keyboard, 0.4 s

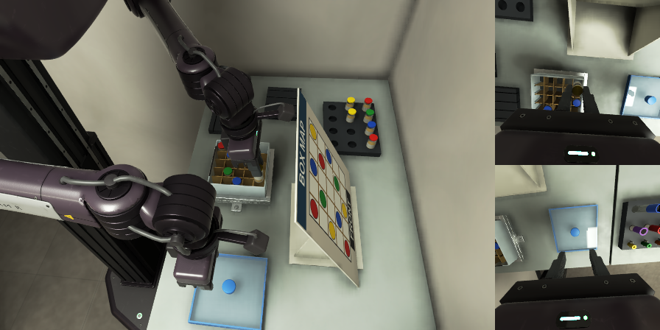R -95 566 202, 0 100 0, -11 0 -99, 46. L -11 591 431, 20 98 -2, -11 0 -99, 19. Base. Camera 708, -4 80 59, 100 5 0

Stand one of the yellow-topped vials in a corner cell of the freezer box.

L> a1 s1 x5
